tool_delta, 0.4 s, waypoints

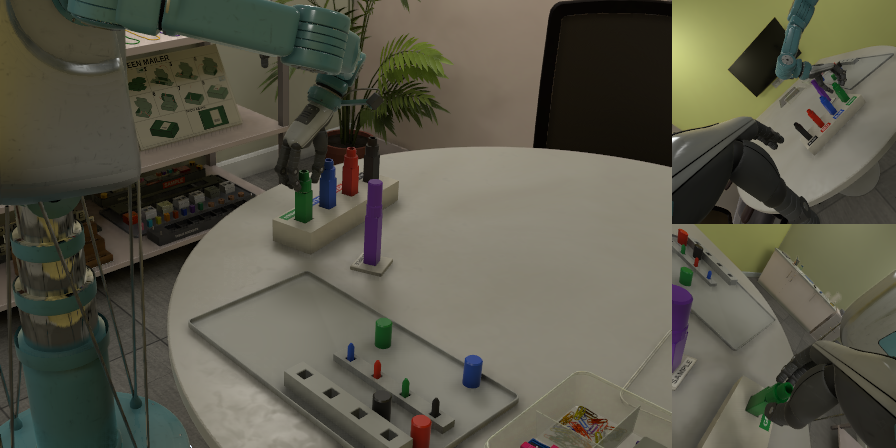R -44 622 1413, 0 100 0, -72 0 -69, 30, tips 15 24 124, 21 70 125, 4 69 126. L -105 513 1802, 19 97 -18, -72 26 64, 96, tips 15 12 123, 21 -106 124, 4 -106 125. Base. Camera 747, 1 45 89, 100 -2 0

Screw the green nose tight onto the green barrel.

R500501501500500545488t500504500i500492500m500493500 L500500500 B500500500
